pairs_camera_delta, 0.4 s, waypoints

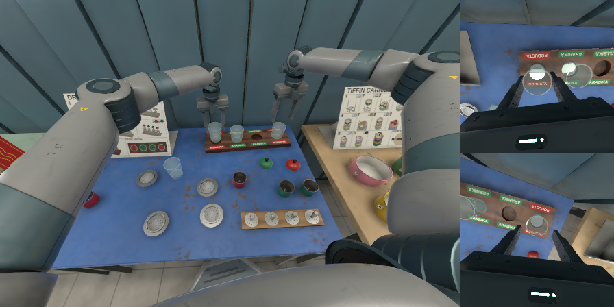R 253 -174 750, 0 65 76, 98 -17 14, 82. L -75 -120 757, 0 66 75, 97 -17 15, 67. Base. Head -13 49. Camera 596, 0 -66 -76

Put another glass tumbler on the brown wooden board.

R: position x=-1 y=+0 z=+1 rotation rx=-0.2 ry=+0.0 rz=-0.1 | L: position x=+0 y=+18 z=+21 rotation rx=+0.3 ry=-0.1 rz=+0.1 grip=-7 | base forward=+0 left=+0 turn_left=+0.0
